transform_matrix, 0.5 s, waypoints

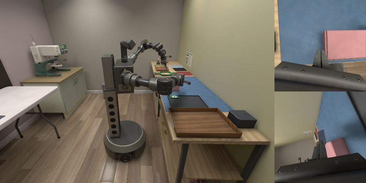R 625 -135 167, 56 76 -33, -15 -30 -94, 0. L 563 248 181, 32 -12 -94, -34 -94 1, 2. Base. Camera 100 -1305 615, 5 90 -42, 100 -6 -2
right matrix: 0.812 -0.148 0.565 0.625 -0.581 -0.297 0.758 -0.135 0.056 -0.943 -0.327 0.167; gripper: 0.000
left matrix: 0.884 -0.339 0.322 0.563 -0.317 -0.941 -0.122 0.248 0.344 0.006 -0.939 0.181; gripper: 0.002
base: 0.000 0.000 0.000

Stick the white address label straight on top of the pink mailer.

right matrix: 0.974 -0.032 0.225 0.567 -0.222 -0.343 0.913 0.053 0.048 -0.939 -0.341 0.159
left matrix: 0.882 -0.347 0.319 0.570 -0.324 -0.938 -0.124 0.194 0.342 0.006 -0.940 0.148; gripper: 0.006
